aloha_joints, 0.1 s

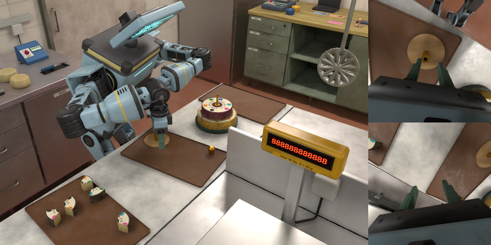R joints 129 69 -90 111 102 -103 10, 428 -371 213, 0 0 -100, -54 84 0, 61. L joints 116 -8 -96 108 93 -83 114, 272 -111 80, 0 1 -100, 1 100 1, 40. Torso joints 447. Base. Camera 961 -1341 1003, -34 77 -54, 91 41 -1
[2.027, -0.138, -1.669, 1.880, 1.615, -1.450, 1.998, 0.36, 2.254, 1.210, -1.571, 1.935, 1.778, -1.794, 0.178, 0.55, 0.447, 0.000, 0.000, 0.000]

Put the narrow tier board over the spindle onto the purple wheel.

[2.015, -0.171, -1.675, 1.845, 1.602, -1.443, 1.998, 0.36, 2.253, 1.210, -1.571, 1.936, 1.775, -1.796, 0.180, 0.55, 0.447, 0.000, 0.000, 0.000]
